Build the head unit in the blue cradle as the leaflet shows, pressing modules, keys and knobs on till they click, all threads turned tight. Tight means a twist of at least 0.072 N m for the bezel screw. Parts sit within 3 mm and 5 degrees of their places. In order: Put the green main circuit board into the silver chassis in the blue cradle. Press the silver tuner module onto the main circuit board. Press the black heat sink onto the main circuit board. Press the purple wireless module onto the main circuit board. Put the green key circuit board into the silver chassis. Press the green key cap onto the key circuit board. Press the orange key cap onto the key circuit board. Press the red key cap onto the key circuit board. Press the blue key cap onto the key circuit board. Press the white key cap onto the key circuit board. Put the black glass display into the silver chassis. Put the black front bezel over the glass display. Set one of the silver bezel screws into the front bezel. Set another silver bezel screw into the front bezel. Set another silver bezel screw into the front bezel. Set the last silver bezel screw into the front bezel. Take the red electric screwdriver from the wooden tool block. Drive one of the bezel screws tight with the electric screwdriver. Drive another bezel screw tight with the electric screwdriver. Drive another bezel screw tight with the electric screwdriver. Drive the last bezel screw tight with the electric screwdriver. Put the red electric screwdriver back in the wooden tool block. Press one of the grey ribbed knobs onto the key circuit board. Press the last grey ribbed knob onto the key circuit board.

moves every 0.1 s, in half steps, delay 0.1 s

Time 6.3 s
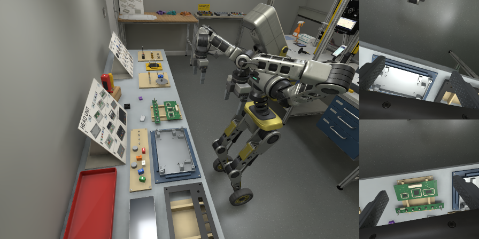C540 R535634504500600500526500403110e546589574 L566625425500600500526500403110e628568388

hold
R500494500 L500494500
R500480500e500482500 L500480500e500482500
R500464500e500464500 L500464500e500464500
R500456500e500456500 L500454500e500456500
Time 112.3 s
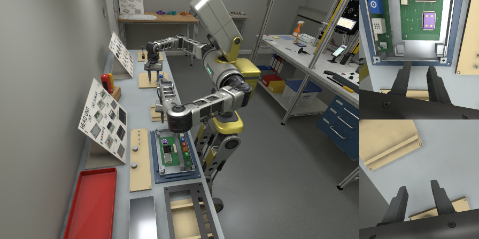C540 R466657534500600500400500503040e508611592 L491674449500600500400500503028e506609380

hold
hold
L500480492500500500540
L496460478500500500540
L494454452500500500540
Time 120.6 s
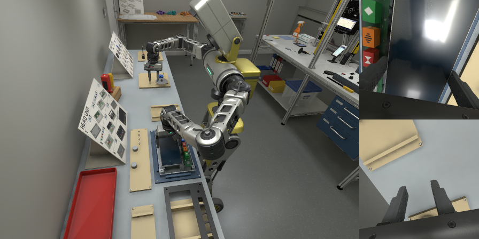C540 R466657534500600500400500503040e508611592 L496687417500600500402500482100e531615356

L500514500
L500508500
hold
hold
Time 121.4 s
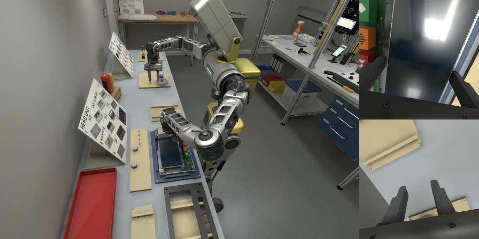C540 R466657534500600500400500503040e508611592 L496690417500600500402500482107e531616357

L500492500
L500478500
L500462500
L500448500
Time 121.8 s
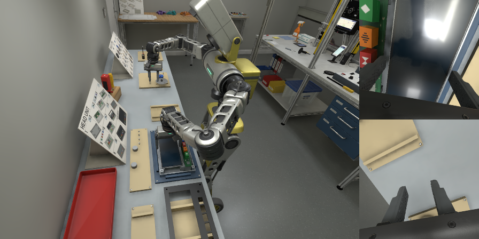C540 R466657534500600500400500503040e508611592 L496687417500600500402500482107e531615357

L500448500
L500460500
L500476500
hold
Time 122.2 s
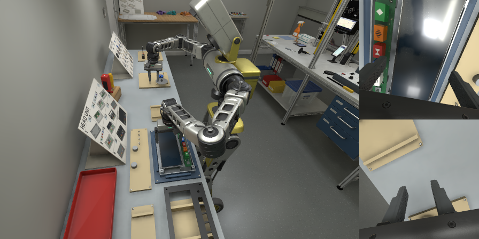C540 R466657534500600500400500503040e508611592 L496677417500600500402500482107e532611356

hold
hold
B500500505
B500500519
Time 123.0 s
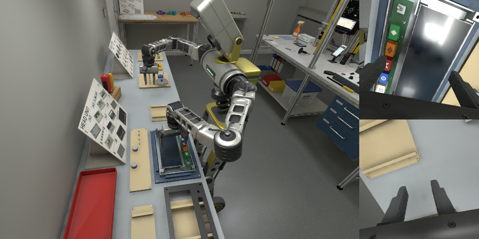C540 R460657520500600500400500491040e497611585 L504677408500600500405500470107e544611352

B500500537
R500500502 B500500519
hold
R501500504 L499500502
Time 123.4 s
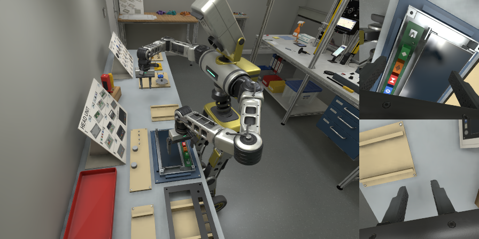C540 R456657510500600501402500482040e485611575 L511677402500600500408500461107e559611350

R500500502
hold
hold
hold
L504480491500500500469
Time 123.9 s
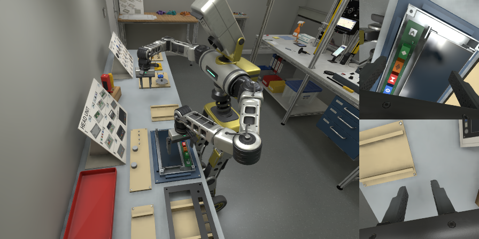C540 R456657510500600500402500482040e485611576 L510677403500600500408500462107e558611350

L507462478
L515460453
L523466430
L528476414500506500500
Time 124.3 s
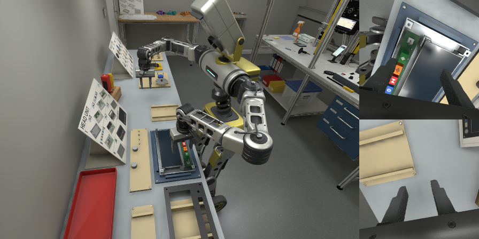C540 R456657510500600500402500482040e485611576 L513669395500600500408500462076e565608348

L530484408500512500500
L531492405500512500500
L531496403500510500500
L531498403500510500500
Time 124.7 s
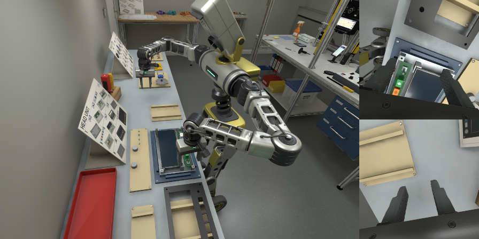C540 R456657510500600500402500482040e485611576 L520666375500600501405500469076e584607347

L530500401498510500500
L530504401498510499500
L531508403498512499500
L530514408500512500500
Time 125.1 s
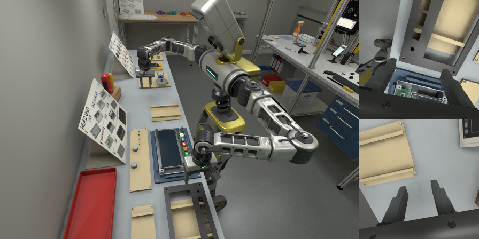C540 R456657510500600500402500482040e485611576 L527667353500600500403500476076e597607349

L529520412500510500500
L525528421
L522538432
L513540455498500500500
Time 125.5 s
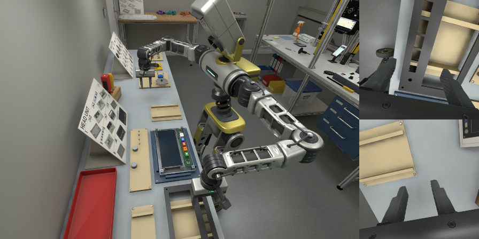C540 R456657510500600500402500482040e485611576 L533672334500600501402500482076e602607350

L507538480
L502522493
hold
hold
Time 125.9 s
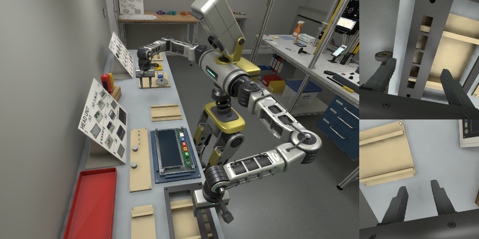C540 R456657510500600500402500482040e485611576 L534678330500600500402500482076e602607350

L500500500
hold
L500510500
L498524500
L498536500
L500542500
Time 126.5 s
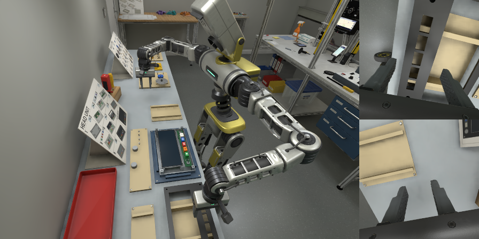C540 R456657510500600500402500482040e485611576 L534682330500600500402500482076e600608349

L500540500
L500534500
L500524500
L500510500
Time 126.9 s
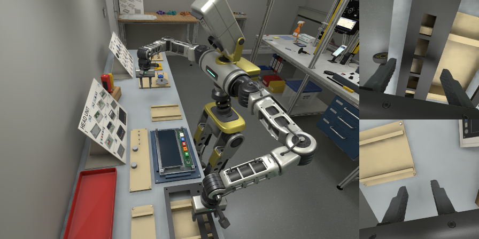C540 R456657510500600500402500482040e485611576 L534689330500600500402500482076e599609349

hold
hold
L500500500
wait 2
L500500500500500500460
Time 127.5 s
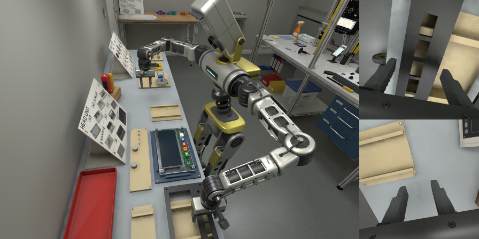C540 R456657510500600500402500482040e485611576 L534691330500600500402500482076e598609349

L500500500500500500460
L500500500500500500460
L500500500500500500490
L500488500500500500490
L500466500500500500490
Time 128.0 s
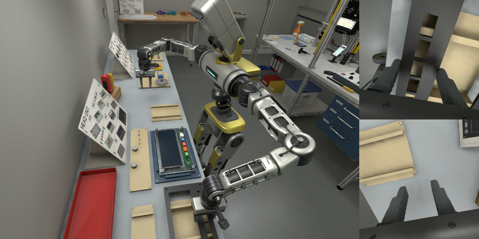C540 R456657510500600500402500482040e485611576 L534691330500600500402500482061e598609349

L497444513
L492434535
L488438557
L483452577
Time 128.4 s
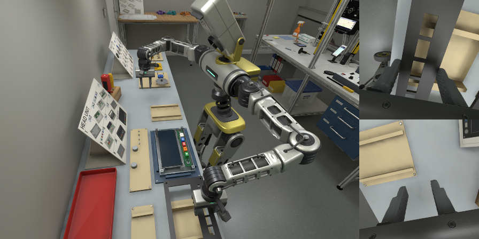C540 R456657510500600500402500482040e485611576 L533680333500600500402500482061e601607350

L481466587
L481474594
L480480598
L478484601
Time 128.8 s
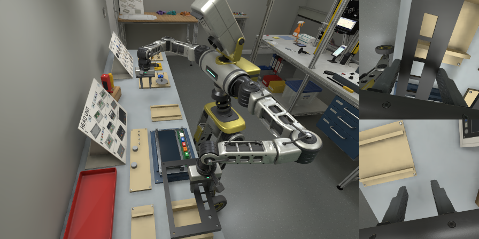C540 R456657510500600500402500482040e485611576 L529672352500600499402500482061e601607350

L477486603
L477488603
L479490602e437504489
L479492602e426500492
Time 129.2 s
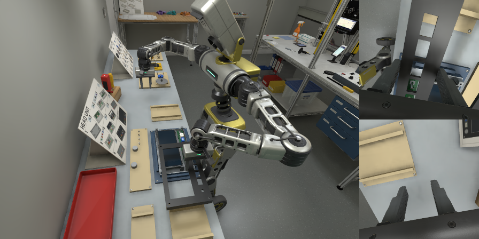C540 R456657510500600500402500482040e485611576 L525669374500600499402500482061e591609348

L479492602
L479496602
L478502601
L479508596
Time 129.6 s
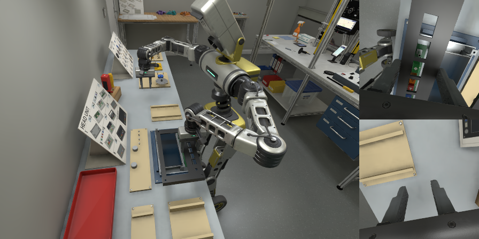C540 R456657510500600500402500482040e485611576 L520667397500600499402500482061e571610347

L483516587
L484528574
L487536555
L493538529
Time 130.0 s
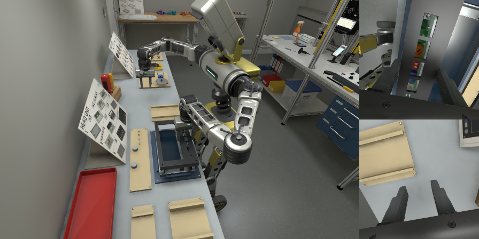C540 R456657510500600500402500482040e485611576 L516671416500600499402500482061e550615353

L499530511
L501514504500502502500
hold
hold
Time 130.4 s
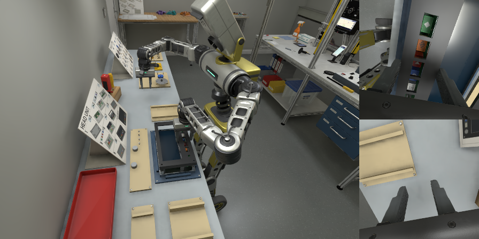C540 R456657510500600500402500482040e485611576 L515678421500600500402500482061e547619356

L500498498
hold
hold
hold
L500514500
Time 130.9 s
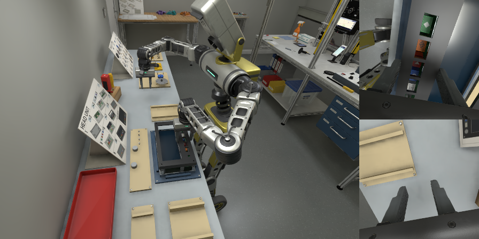C540 R456657510500600500402500482040e485611576 L515678420500600500402500483061e547619356

L500532500
L500534500500498500500e500510502
L500530500
L500522498
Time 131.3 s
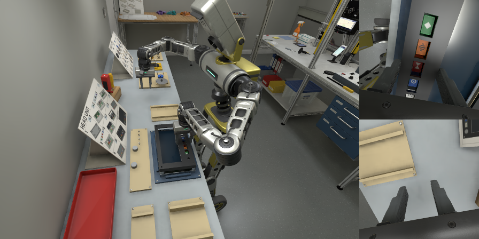C540 R456657510500600500402500482040e485611576 L515683420500600500402500482061e547621356

L500518500
L500510500
hold
hold
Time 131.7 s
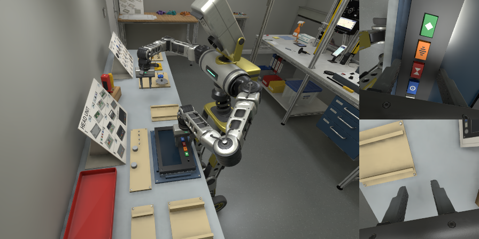C540 R456657510500600500402500482040e485610576 L515687420500600500402500482061e547623356

L500500500500500500510
L500500500500500500508
hold
hold
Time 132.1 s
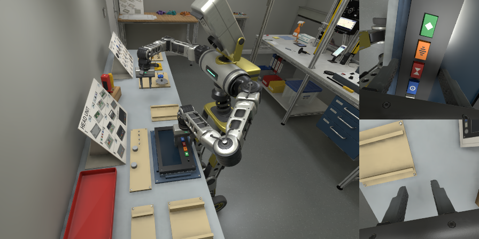C540 R456657510500600500402500482040e485610576 L515687420500600500402500482069e547623356

L500488500
L498464500
L478450502
L448450507
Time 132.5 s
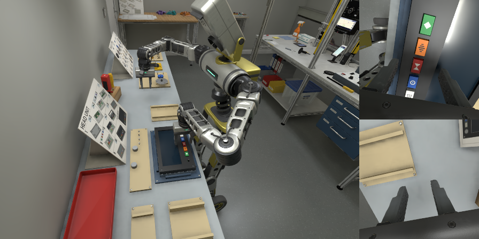C540 R456657510500600500402500482040e485610576 L514682420500600500402500482069e547621356

L421460512
L404474512
L396486514
L392492515
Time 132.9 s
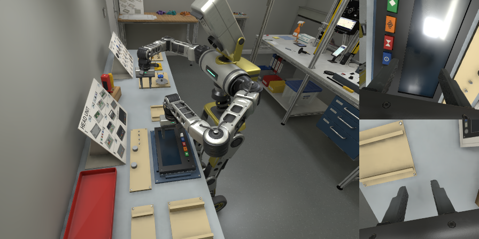C540 R456657510500600500402500482040e485610576 L496675423500600500402500482069e537617361

L390498516e441492552
L388500514e443492558
L390506514e446496563
L396512514
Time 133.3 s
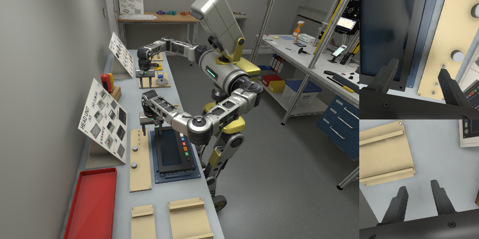C540 R456657510500600500402500482040e485611576 L472674426501600500402501482069e524616373

L416522511
L444530506
L469528502
hold
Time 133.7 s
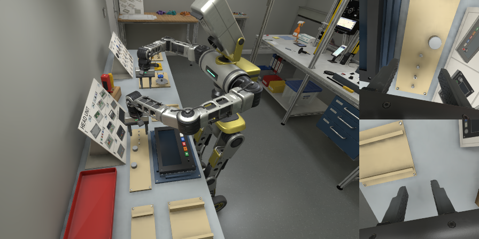C540 R456657510500600500402500482040e485611576 L456679428501600500402501482069e515617386

hold
hold
L500522500500500500460
L500544502500500500460
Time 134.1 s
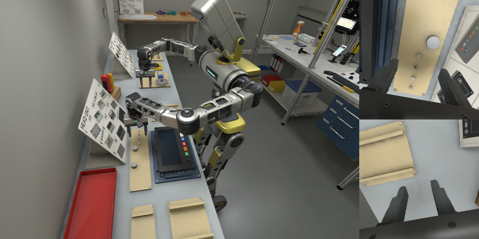C540 R456657510500600500402500482040e485611576 L455680428500600500402500482066e515618388

L500554502500500500470
L500554500
L500550500
L500540500
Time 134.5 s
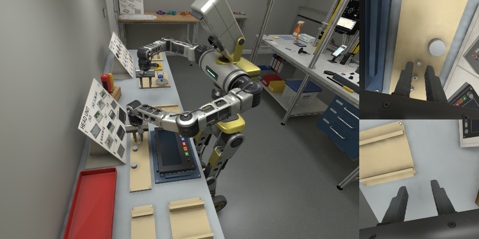C540 R456657510500600500402500482040e485611576 L455692428500600500402500482021e515624390

L500522500
hold
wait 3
L500500500500500500479
hold
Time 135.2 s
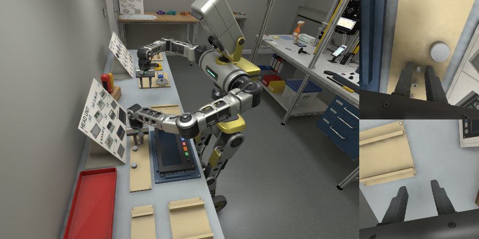C540 R456657510500600500402500482040e485611576 L455696428500600500402500482021e515627391

hold
hold
L502488500
L503468497
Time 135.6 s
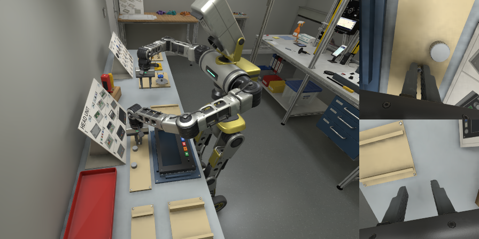C540 R456657510500600500402500482040e485611576 L455696428500600500402500482008e515627391

L512450482e509470469
L527444460e521462445
L541448442e534468431
L549456432
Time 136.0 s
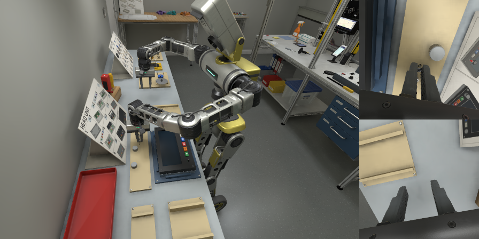C540 R456658510500600500402500482040e485611576 L459685423499600500402499482008e520619379

L551462427
L556468422
L558472419
L557476417
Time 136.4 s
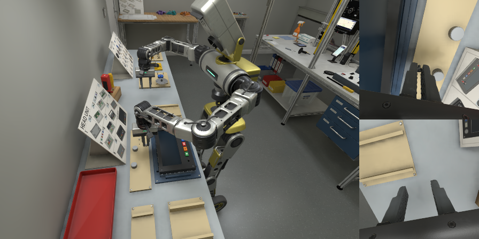C540 R456657510500600500402500482040e485611576 L470678408499600500402499482008e529616367

L558482419
L556488422
L552500429e567490464
L544518439e559494472
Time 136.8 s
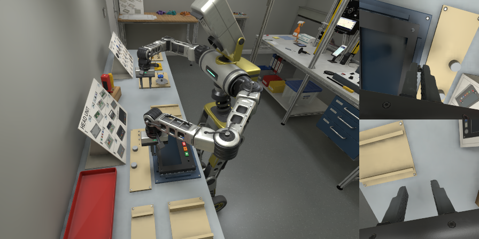C540 R456657510500600500402500482040e485611576 L483673390499600500402499482008e546614355

L530530457
L515536478
L504530493
L500514500
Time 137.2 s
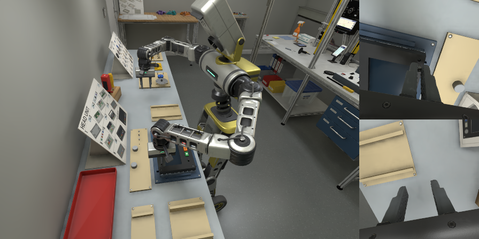C540 R456657510500600500402500482040e485611576 L490680380500600500402500482008e555615351

hold
hold
hold
hold
L498510500
